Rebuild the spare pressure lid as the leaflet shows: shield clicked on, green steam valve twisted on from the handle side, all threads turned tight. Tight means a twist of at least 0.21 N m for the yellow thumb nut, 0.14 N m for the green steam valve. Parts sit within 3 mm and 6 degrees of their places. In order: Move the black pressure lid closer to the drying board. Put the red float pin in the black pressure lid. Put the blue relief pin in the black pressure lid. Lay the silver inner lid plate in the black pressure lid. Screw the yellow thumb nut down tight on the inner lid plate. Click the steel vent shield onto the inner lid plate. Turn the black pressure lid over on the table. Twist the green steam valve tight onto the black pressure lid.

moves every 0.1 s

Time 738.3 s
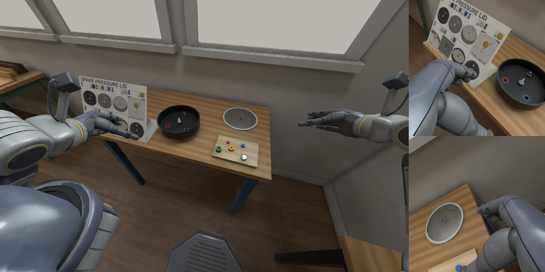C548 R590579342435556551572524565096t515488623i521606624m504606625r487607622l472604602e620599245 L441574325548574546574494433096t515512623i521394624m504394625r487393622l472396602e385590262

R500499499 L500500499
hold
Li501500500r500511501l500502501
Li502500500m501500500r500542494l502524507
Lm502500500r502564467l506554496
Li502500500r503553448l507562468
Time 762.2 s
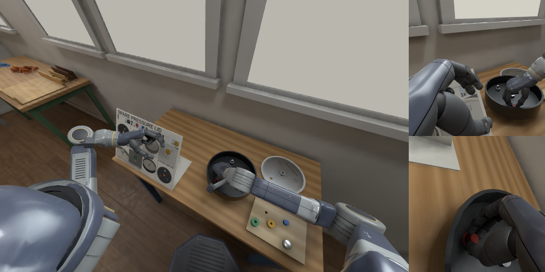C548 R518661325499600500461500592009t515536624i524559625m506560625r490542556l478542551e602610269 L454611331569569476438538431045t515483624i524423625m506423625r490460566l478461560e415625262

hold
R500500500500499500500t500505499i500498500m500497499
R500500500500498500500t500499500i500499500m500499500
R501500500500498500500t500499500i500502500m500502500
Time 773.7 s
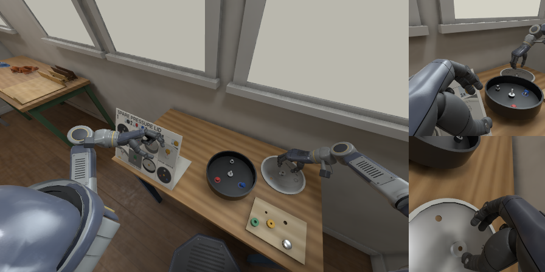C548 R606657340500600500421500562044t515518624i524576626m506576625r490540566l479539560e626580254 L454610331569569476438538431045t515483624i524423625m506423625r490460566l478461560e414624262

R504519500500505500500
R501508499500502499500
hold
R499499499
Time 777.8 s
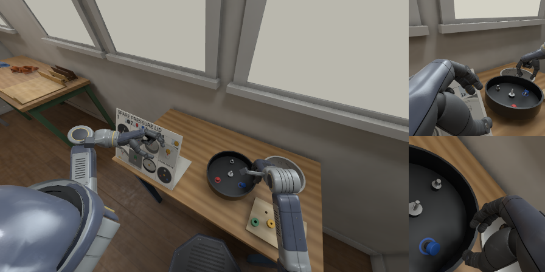C548 R559646323500600500520500598036t515522625i524572626m506573626r490540566l479539560e561636231 L454610331569569476438538431045t515483624i524423625m506423625r490460566l478461560e415624263

R469507488500517500500
R476512490500514500500
R485516493500510500500
R493511496500506500500
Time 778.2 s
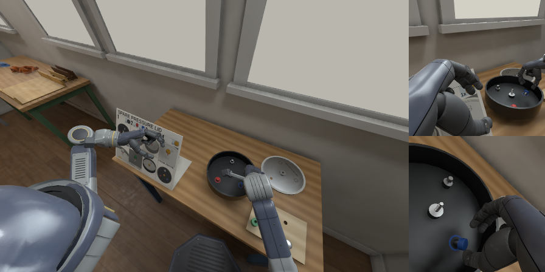C548 R548652318500600500541500591036t515522625i524572626m506573626r490540566l479539560e557636227 L454610331569569476438538431045t515483624i524423625m506423625r490460566l478461560e415624263

R498504498
hold
R501500499
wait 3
R502500499
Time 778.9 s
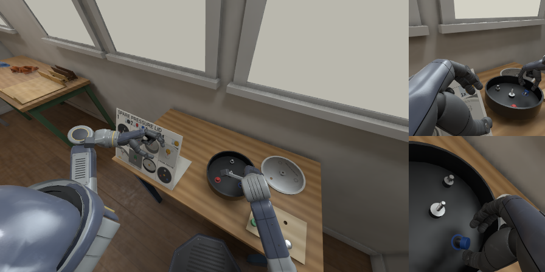C548 R548652318500600500542500591036t515522625i524572626m506573626r490540566l479539560e557636226 L454610331569569476438538431045t515483624i524423625m506423625r490460566l478461560e415624263

hold
hold
R501507498501499502500
R502513497502498504500
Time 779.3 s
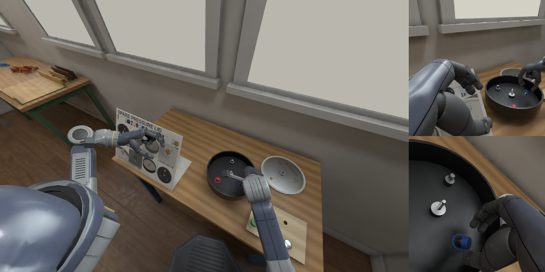C548 R548655318498600501541500591036t515522625i524572626m506573626r490540566l479539560e555636224 L454610331569569476438538431045t515483624i524423625m506423625r490460566l478461560e415624262

R502514497501498503500
R501512498501498502500
R501509499
R501506499
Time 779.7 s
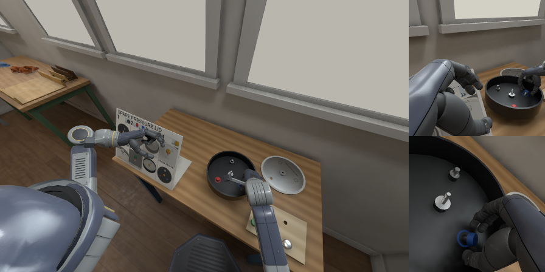C548 R548659318495600502539500592036t515522625i524572626m506573626r490540566l479539560e550635219 L454610331569569476438538431045t515483624i524423625m506423625r490460566l478461560e415624263

hold
hold
hold
Rt500510500i500491500m500491500
Rt500513500i500488500m500488500
